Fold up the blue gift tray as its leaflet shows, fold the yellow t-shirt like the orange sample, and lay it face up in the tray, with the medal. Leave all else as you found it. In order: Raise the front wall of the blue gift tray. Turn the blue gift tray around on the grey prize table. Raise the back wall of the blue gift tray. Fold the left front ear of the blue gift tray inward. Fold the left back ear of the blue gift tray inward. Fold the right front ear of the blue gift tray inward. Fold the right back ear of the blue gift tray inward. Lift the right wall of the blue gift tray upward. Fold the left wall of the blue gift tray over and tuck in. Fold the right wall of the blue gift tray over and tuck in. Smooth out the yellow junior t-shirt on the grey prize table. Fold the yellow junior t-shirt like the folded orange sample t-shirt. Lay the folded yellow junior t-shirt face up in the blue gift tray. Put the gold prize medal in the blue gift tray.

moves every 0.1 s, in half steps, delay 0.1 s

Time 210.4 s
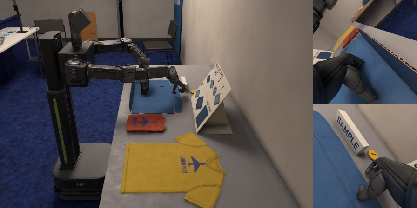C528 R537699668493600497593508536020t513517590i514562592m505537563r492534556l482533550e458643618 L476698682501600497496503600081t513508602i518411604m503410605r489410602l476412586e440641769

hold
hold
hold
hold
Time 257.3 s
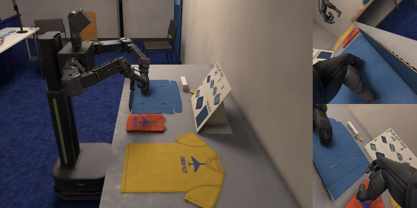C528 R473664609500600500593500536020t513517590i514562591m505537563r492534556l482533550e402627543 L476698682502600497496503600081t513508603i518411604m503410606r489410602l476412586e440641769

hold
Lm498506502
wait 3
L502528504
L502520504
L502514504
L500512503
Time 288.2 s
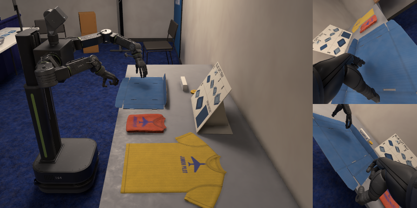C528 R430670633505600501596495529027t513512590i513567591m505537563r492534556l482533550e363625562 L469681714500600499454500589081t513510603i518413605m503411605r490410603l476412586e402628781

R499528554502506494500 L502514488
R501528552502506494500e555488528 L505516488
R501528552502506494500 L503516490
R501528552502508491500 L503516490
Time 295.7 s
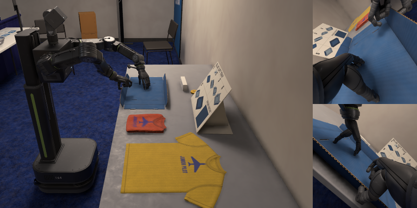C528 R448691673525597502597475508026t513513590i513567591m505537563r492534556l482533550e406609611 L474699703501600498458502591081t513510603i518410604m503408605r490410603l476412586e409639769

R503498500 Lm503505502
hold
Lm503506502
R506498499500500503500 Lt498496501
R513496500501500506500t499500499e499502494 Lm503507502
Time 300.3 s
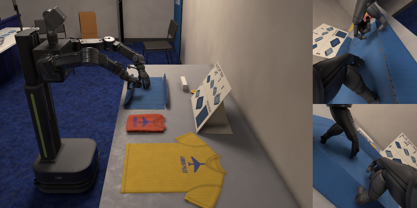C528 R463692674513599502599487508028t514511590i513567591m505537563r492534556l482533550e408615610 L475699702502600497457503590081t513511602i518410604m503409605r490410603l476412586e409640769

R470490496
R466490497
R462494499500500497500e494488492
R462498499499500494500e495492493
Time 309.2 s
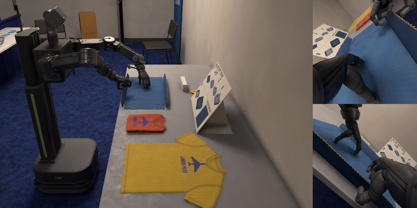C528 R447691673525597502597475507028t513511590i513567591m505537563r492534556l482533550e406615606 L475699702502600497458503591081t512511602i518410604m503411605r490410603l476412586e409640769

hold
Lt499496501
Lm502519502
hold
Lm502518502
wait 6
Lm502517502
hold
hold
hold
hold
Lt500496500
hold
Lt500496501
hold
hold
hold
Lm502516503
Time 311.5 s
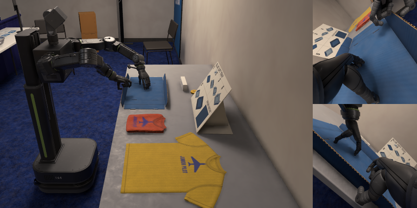C528 R447691673525597502597475507028t513511590i513567591m505537563r492534556l482533550e406615606 L475699702502600497458503591081t512510602i518410604m503411605r490410603l476412586e409640769

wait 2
R498478499t500498500i500503500
R498456496499498504500t500493506i499508507e483464489
R506442487498494512500t500489511i500513513e472452477
R518442476498492522500t499486512i500513512e465446471 Lm502516502
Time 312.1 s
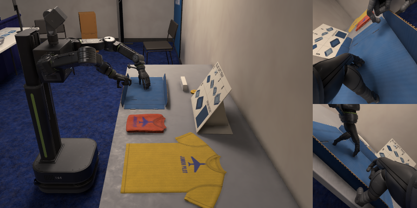C528 R447687673524597502597476508035t514507594i512573596m505537563r492534556l482533550e405613605 L475699702502600497458503591081t513510602i518410604m503411605r490410603l476412586e409639769

R526446469495490527500t500485507i501511505
R529450465498488527500i500507500 Lt501497500
R536464460499486520500t500496500e472490461
R540480452501488511500t499498500e480518452
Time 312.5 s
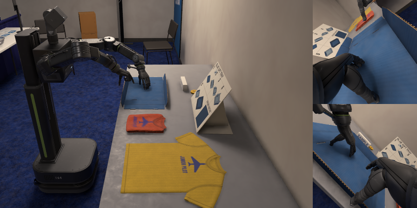C528 R451677667508600501598492515059t513491604i513588604m505537563r492534556l482533550e398604598 L475699702502600497458503591081t513510602i518410604m503410605r490410603l476412586e409639769

R543494448499488504500i500501500
R543502445497488503500
R545502446499488502500e488528467
R545502446500488503500e490536465 Lt501496501
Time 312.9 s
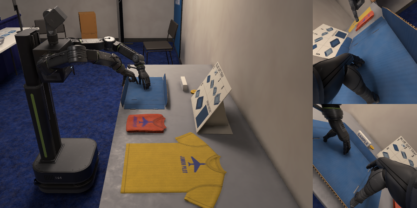C528 R458676658505600501597495522061t512489603i512589604m505537563r492534556l482533550e396607593 L475699702502600497458503591081t513510602i518410604m503411605r490410603l476412586e409639769

R546502445500488503500
R544502443499488502500 Lm502515502
R543502445499488502500
R542502446499488502500
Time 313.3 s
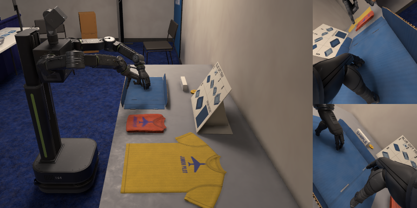C528 R466676649503600501596496529061t512489603i513589604m505537563r492534556l482533550e394612587 L475699702502600497458503591081t513510602i518410604m503411605r490410603l476412586e409639769

R545502446499488502500 Lm502515503
R545500446499488502500
R545502446497488503500
R545502446497488503500
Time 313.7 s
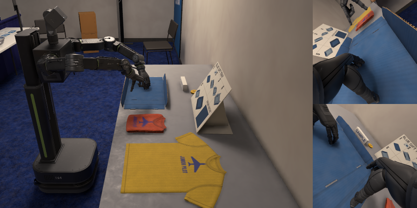C528 R473677639502600501593498536061t512489603i513589604m505537563r492534556l482533550e394615585 L475699702502600497458503591081t513510602i518410604m503410605r490410603l476412586e409639769

R545502446500488503500
R541502448500490503500
R528502463
R514500483498496499500
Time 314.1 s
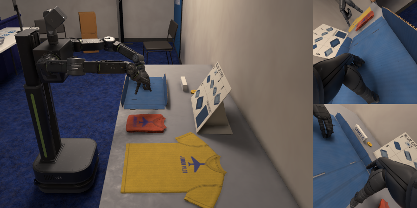C528 R480677630500600501591500542061t512489603i513589604m505537563r492534556l482533550e395620585 L475699702502600497458503591081t513510602i518410604m503410605r490410603l476412586e409639769

R505500497
R502500501 Lm502515502
R502500501500500500500
hold
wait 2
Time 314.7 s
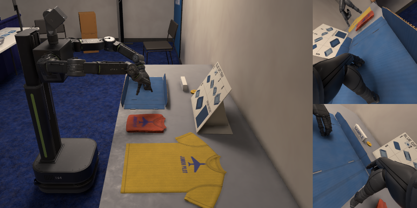C528 R482677629500600500590500543061t512489603i513589604m505537563r492534556l482533550e395621585 L475699702502600497458503591081t513510602i518410604m503411605r490410603l476412586e409639769

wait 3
Lt502497501m502514503
L493528502
L489528504 B502500500
L485528503 B504500500
R502502501 L482528503 B506500500
L477528502m502514502 B508499501
L473528504 B510499501
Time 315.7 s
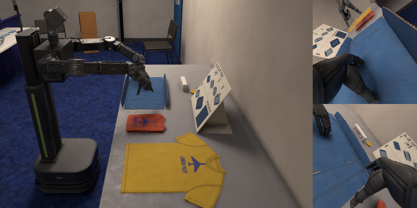C528 R483677629500600500590500543061t512489603i513589604m505537563r492534556l482533550e397621585 L475699702502600497458503591081t513510602i518410604m504411605r490410603l476412586e410639770

L471528504m501513502 B511499501
L468528504 B512499500
L465528505t500496501 B513499500
L463528503m500512503 B514499501
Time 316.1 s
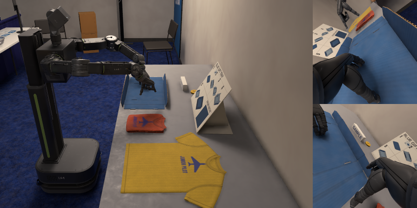C528 R488677629500600500590500544061t512489603i513589604m505537563r492534556l482533550e402621585 L475699702502600497458503591081t514511602i518410604m505412605r490410603l476412586e413638773

L461528504506502505500t499495501m500511503 B515499501
L458528504 B516499501
L458528504m499510503e494490513 B516499501
L458528504t498495501e493490512 B517499501
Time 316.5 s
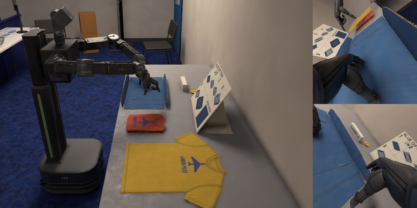C528 R495677629500600500590500544061t512489603i513589604m505537563r492534556l482533550e410621584 L475699702503600497458503591081t514511602i518410604m505412605r490410603l476412586e418636777

Re500500500 L458528504m499509503e495490509 B517499501
L461528504t497495501 B516499501
L462528505m498509503 B516499501
L462528505m497508503 B516499501
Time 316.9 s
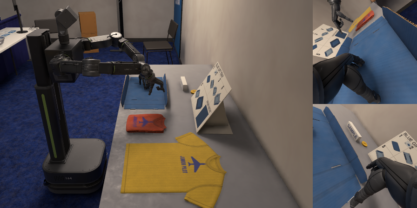C528 R501677629500600500590500544061t512489603i513589604m505537563r492534556l482533550e416621584 L475699702502600497458503591081t515511602i518410604m505412605r490410603l476412586e421633779

L465528505 B515499501
L466528506t496495500m497507503 B513499500
L469528506m496506503 B512499500
L472528505 B511500501
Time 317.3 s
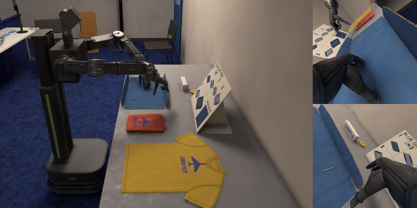C528 R508677629500600500590500544061t512489603i513589604m505537563r492534556l482533550e422621584 L475699702502600497458504591081t514511602i518410604m505413605r490410603l476412586e426632782

L476528504t496495501m496506503 B510500501
L481528505506500505500m496506503 B508499500
L485528506m496506503 B507499500
L489528504m496505503 B505500501
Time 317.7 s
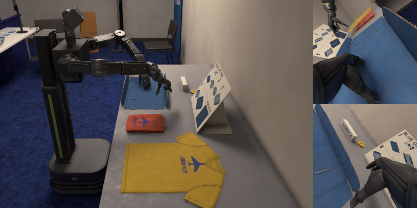C528 R512677629500600500590500544061t512489603i513589604m505537563r492534556l482533550e427621584 L475698702502600497458504591081t513510602i518410604m504412606r490410603l476412586e429631784

L493528505m497504502
hold
Lm496504502
L499526504m497504502
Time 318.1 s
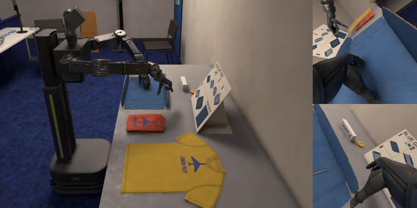C528 R513677629500600500590500544061t512489603i513589604m505537563r492534556l482533550e428621584 L475698702502600497458503591081t512509603i518410604m503411606r490410603l476412586e429631784

L499524504m497504502
Lt498497500
Lm497504502
hold
Lt499498500m497504502
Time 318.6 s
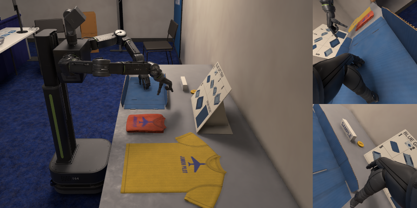C528 R513677629500600500590500544061t512489603i513589604m505537563r492534556l482533550e428621584 L475698702502600498458503591081t512509602i518410604m503411605r490410603l476412586e429630784

Lm498504502
hold
hold
Lt500498501
hold
Lm498503502
hold
hold
Lt501498500
hold
Lm498503501
Lm498503501
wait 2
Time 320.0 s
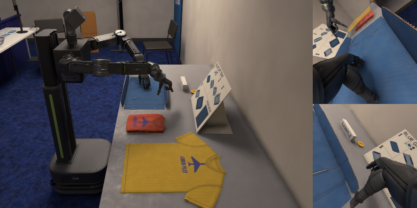C528 R513677629500600500590500544061t512489603i513589604m505537563r492534556l482533550e428621584 L475699702502600498458502591081t512509602i518410604m503410605r490410603l476412586e429630784

Lt502498500
hold
hold
Lt502498501m498503503
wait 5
Lt503498500
hold
hold
hold
Lm498503501
hold
hold
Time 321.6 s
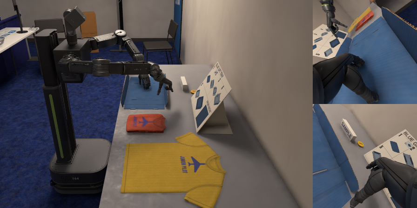C528 R513677629500600500590500544061t512489603i513589604m505537563r492534556l482533550e428621584 L475699702502600498459503591081t513508602i518410604m503410605r490410603l476412586e429630784

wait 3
Lm498503502
hold
Lt503498501
hold
R500506500
R497518500 Lt504498501m498503503
R496532502500502500500
R494540501
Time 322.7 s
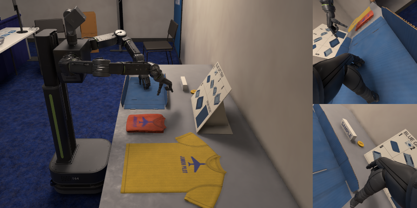C528 R513678629500600500590500544061t512489603i513589604m505537563r492534556l482533550e428622584 L475699702502600498459502591081t513509603i518410604m503411605r490410603l476412586e429630784

R494542501 Lm498502502
R494542501500502500500
R497542500
R499544502
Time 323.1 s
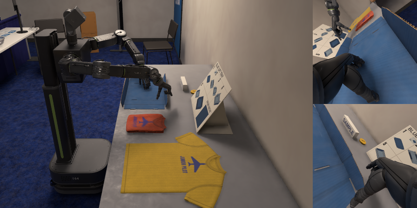C528 R512685629500600500590500543061t512489603i513589604m505537563r492534556l482533550e428625583 L475698702502600498459503591081t513508603i518410604m504411606r490410603l476412586e429630784

R497540500
R493534499
R487522497e498502496
R477508496e489492488 Lm498502501
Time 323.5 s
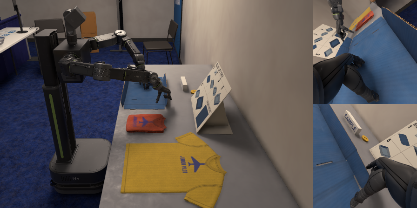C528 R511692629500600500590500543061t512489603i513589604m505537563r492534556l482533550e428627583 L475698702502600498459503591081t513508603i518410604m504411606r490410603l476412586e429630784

R468494494
R464488496499496502500
R462486499
R463488503499494502500
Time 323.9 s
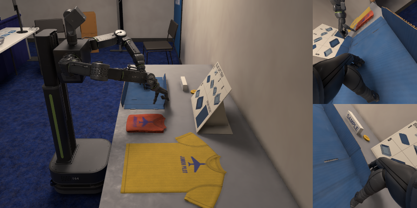C528 R506691628500600500590500544061t512489603i512589604m505537563r492534556l482533550e425625579 L475698702502600498459502591081t513508603i518410604m504411605r490410603l476412586e429630784

R462486508502494501500
R463486513502494501500
R465486517502494501500
R468488523500494500500 Lm497501502
